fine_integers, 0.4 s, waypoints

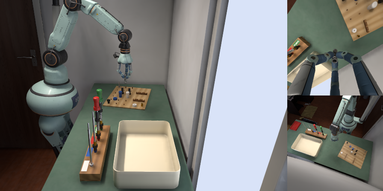R 450 -81 298, 0 1 -100, 94 34 1, 10, tips 0 -13 146, 10 6 146, -13 7 146. Base. Camera 527 -1444 776, 3 91 -41, 100 -2 3
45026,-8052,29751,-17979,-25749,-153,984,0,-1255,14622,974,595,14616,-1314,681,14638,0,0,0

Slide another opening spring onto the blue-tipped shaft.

44162,-18080,31465,-18016,-25771,-38,0,0,-799,14412,474,296,14316,-514,381,14338,0,5,0
